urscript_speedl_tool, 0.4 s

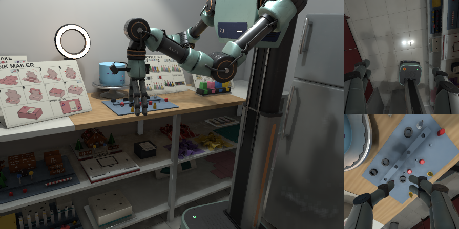R -204 286 1517, 0 100 0, 97 0 -22, 30, tips 0 -24 145, 12 23 147, -12 23 147. L -107 245 812, 0 100 0, -35 0 94, 126, tips 0 75 145, 12 -74 147, -12 -74 147. Base. Camera 466, 2 32 95, 100 -6 0

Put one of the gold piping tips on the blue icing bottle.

speedl(in_tool([-0.001, 0.000, 0.000, 0.00, 0.00, 0.00]), a=5) # right
rq_move(194) # right
set_thumb([0.000, 0.000, 0.000]) # right
set_index([0.000, 0.000, 0.000]) # right
set_middle([0.000, 0.000, 0.000]) # right
speedl(in_tool([0.000, 0.000, 0.000, 0.00, 0.00, 0.00]), a=5) # left
rq_move(0) # left
set_thumb([0.000, 0.000, 0.000]) # left
set_index([0.000, 0.000, 0.000]) # left
set_middle([0.000, 0.000, 0.000]) # left
set_base([0.007, 0.013, 0.145])
